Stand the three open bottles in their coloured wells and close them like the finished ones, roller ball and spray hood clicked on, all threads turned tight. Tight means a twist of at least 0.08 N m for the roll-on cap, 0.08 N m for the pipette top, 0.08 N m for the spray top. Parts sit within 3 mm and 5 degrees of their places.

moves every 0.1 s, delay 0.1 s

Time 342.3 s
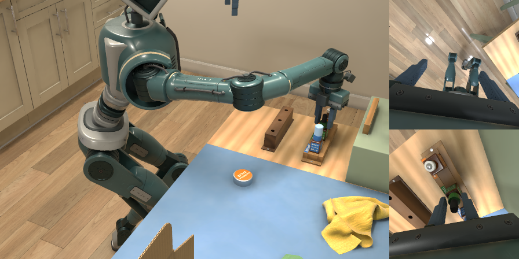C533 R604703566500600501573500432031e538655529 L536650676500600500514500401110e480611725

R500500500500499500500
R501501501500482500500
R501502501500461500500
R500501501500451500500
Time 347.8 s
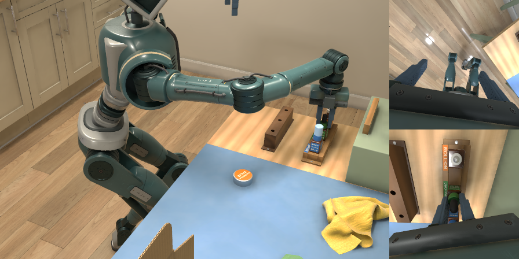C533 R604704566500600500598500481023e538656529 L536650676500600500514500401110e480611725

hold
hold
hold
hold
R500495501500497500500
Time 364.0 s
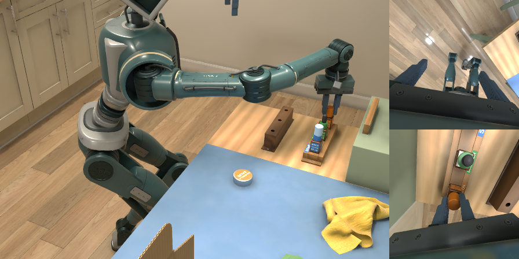C533 R612703583500600501400500508023e546659548 L536650676500600500514500401110e480611725

R500500500499553500500
R500500500499553500500
R499500500500554500500
R499500500500553500500
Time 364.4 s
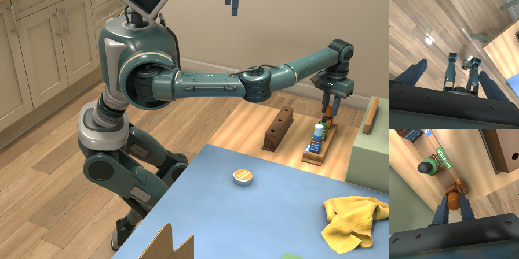C533 R612703583500600501438500578023e546659548 L536650676500600500514500401110e480611725

R499500500500553500500
R499500500500554500500
R499500500500554501500
R500500500500553501500
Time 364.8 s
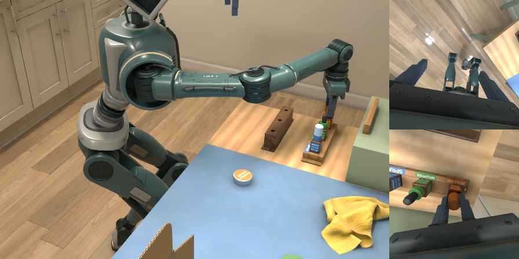C533 R612703583501600501514499599023e545659547 L536650676500600500514500401110e480611725

R499500500500554500500
R499500501500554500500
R499500501500554500500
R500500501500553500500
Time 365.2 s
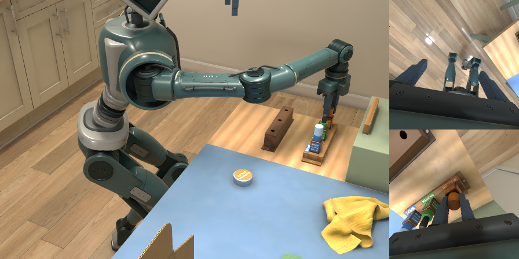C533 R612704583501600501581499558023e545659547 L536650676500600500514500401110e480611725

R500500501501551500500
R500500500501539500500
R499500500501526500500
R499500501500514501500
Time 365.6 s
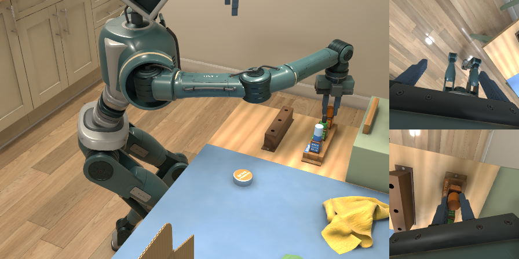C533 R612704583501600500600499491023e546659548 L536650676500600500514500401110e480611725

hold
hold
hold
R499500501501500500510
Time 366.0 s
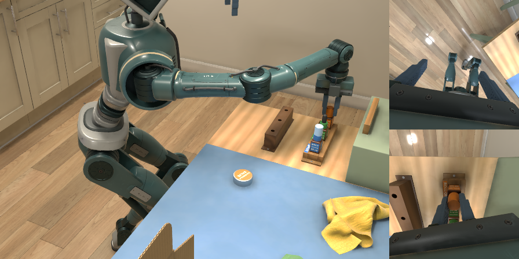C533 R612704583500600500598500478023e546659548 L536650676500600500514500401110e480611725

hold
hold
hold
R500495500
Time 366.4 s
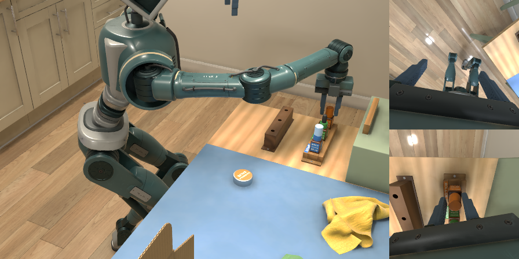C533 R612704584501600501598500478033e545659547 L536650676500600500514500401110e480611725

R500487500
R501474499
R500461499
R493454503500500500513
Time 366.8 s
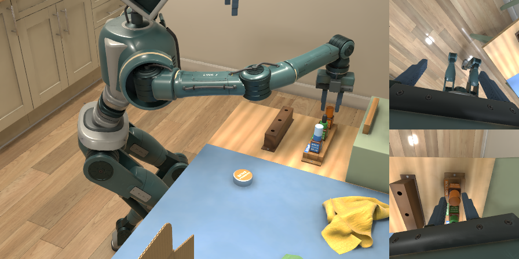C533 R612698583500600501598500478033e545656549 L536650676500600500514500401110e480611725

R480453510e494473496
R469462515499500500525
R462476519e490482481
R465489518500500500537e490484482
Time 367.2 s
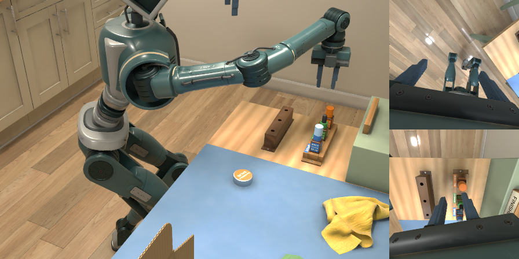C533 R604678587501600501598499479033e543646547 L536650676500600500514500401110e480611725

R473495513e491486487
R484498507e495490494
R494500503
hold
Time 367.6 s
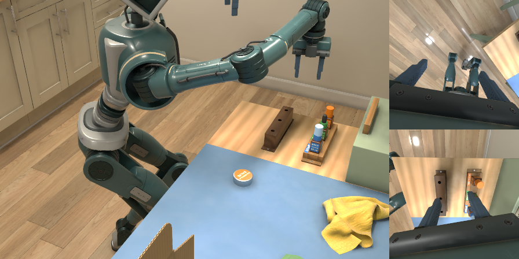C533 R592675593501600500598499478061e539640541 L536650676500600499514500401110e480611725

R500501500
hold
hold
hold
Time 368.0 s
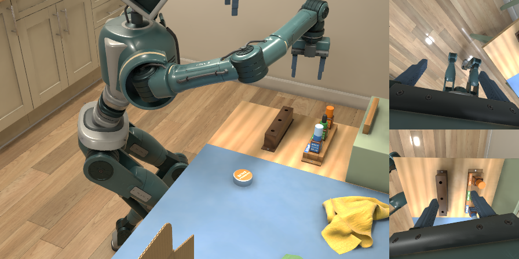C533 R591675593501600501598499478070e539640541 L536650676500600500514500401110e480611725

hold
hold
hold
hold
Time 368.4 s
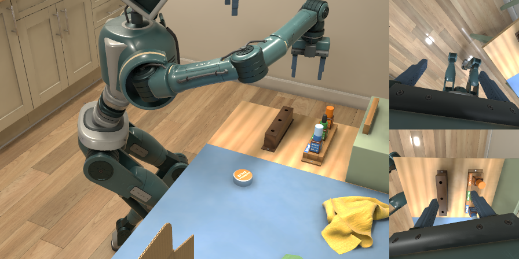C533 R591675593501600501598499478070e539640541 L536650676500600500514500401110e480611725

hold
hold
hold
hold
